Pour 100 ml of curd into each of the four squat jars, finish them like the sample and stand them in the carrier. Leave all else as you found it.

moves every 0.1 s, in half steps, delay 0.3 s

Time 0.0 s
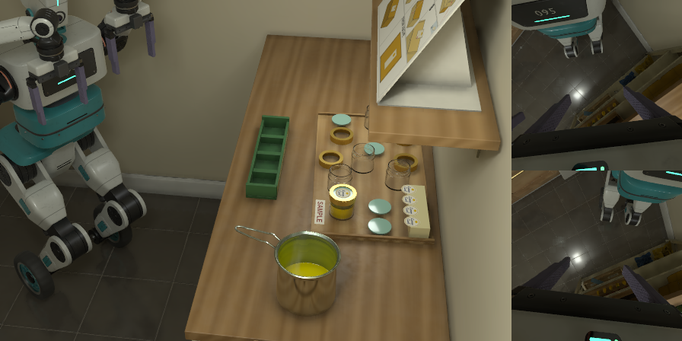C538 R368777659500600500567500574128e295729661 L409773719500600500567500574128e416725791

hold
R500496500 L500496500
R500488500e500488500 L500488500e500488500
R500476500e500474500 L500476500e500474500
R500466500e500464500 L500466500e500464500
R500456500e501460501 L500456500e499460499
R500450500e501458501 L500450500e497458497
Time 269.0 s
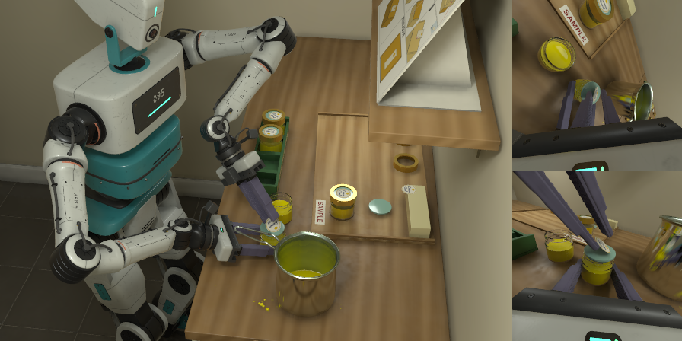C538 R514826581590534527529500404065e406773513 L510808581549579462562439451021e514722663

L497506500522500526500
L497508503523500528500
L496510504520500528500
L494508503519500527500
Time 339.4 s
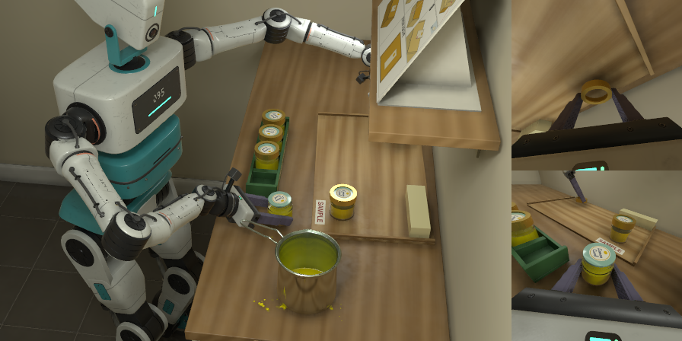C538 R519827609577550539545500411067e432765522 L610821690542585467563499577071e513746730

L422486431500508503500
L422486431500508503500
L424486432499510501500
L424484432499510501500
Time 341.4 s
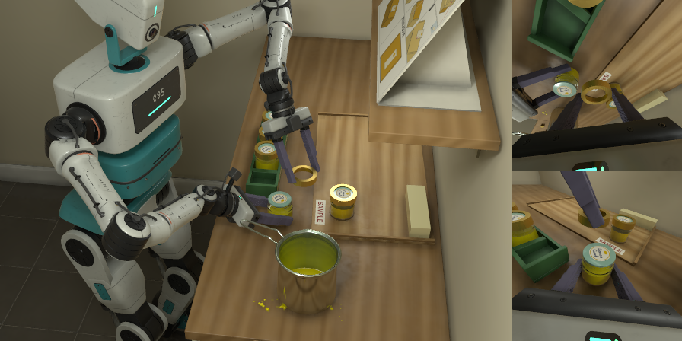C538 R519827609577550539545500411067e432765522 L528804617530585456583500556071e517730719

L468518472
L490528490499502501500
L500520500
hold
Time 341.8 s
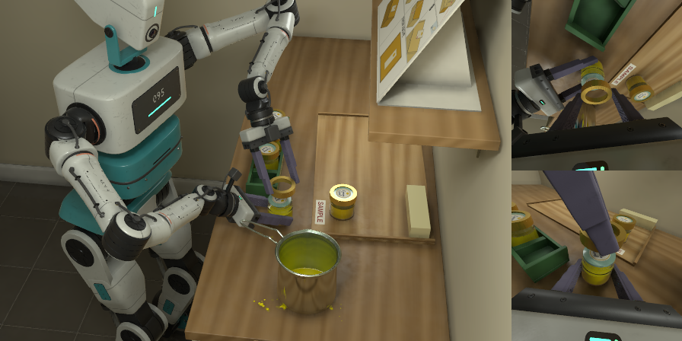C538 R519827609577550539545500411067e432766522 L516806606528585455585500553071e520727705

hold
L500500500
hold
hold
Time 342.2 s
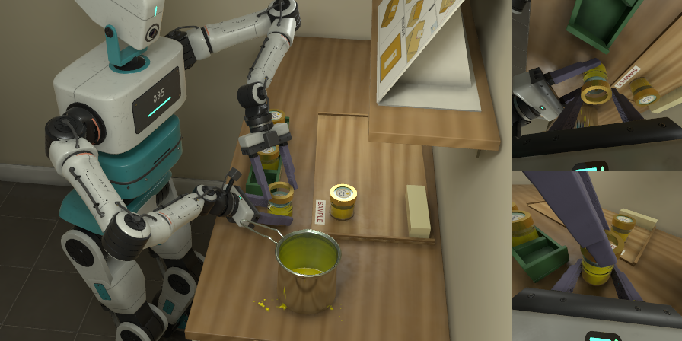C538 R519827609577550539545501411067e432766522 L517808606528585455585500553071e520729705

hold
L500508500
L500516500
L500516500
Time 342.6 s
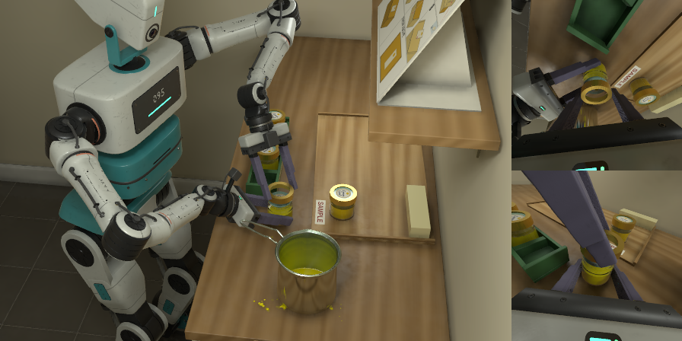C538 R519827609577550539545500411067e432766522 L517808606528585455585500553071e520729705

L500512500
L500510500
L500510500
L500510500
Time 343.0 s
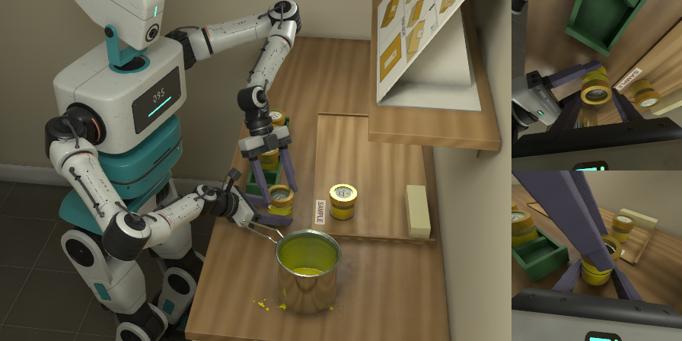C538 R519827609577550539545501411067e432766522 L517811606528585455585500553071e521731705

L500510500
hold
L499504499
hold
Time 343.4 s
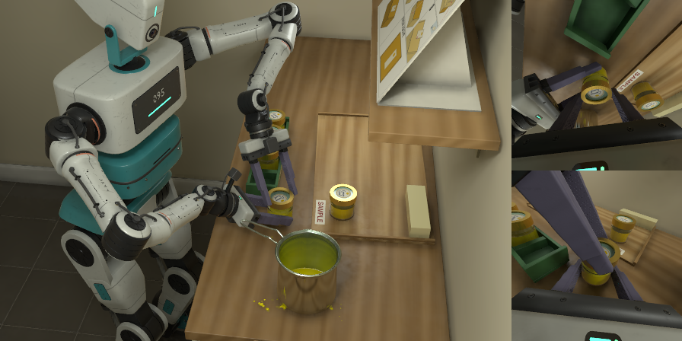C538 R519827609577550539545501411067e432765522 L517813606528585455585500553071e521732704

hold
L500500500500500500500
hold
hold
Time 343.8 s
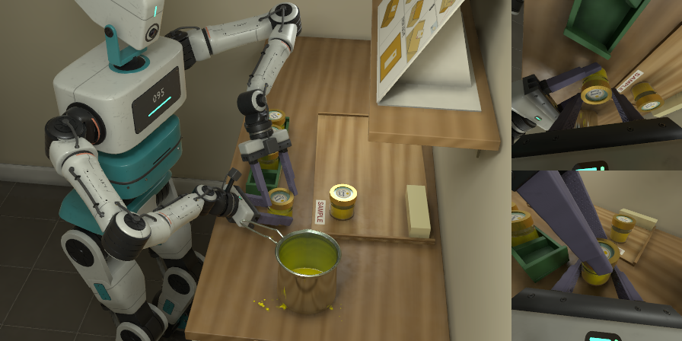C538 R519827609577550539545500411067e432766522 L517813606528585455585500553071e521732704

hold
L500500500500500500513
hold
hold
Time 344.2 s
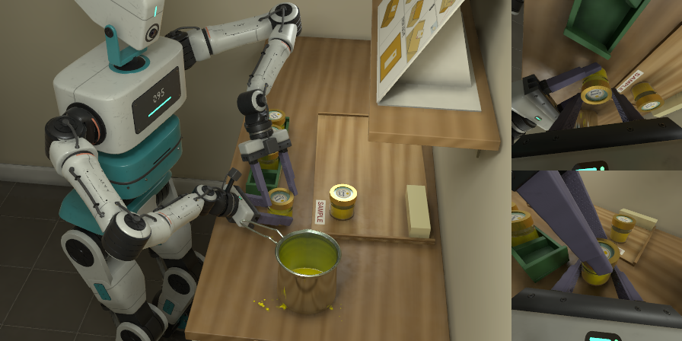C538 R519827609577550539545500411067e432766522 L517813606528585455585500553071e521732704

hold
hold
hold
hold
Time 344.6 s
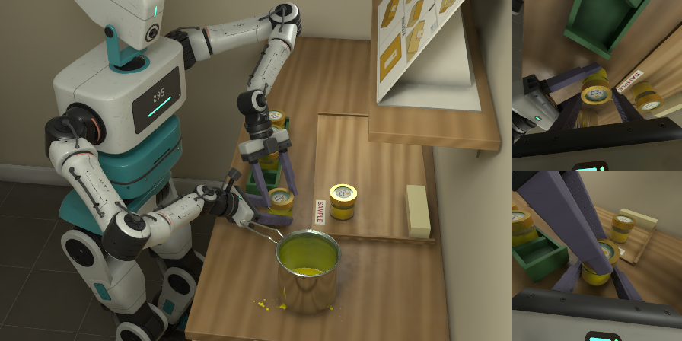C538 R519827609577550539545500411067e432765522 L517813606528585455585500553084e521732704

L500502500506500503500
L500504500511500508500
L500506500519500512500
L499506501527500515500
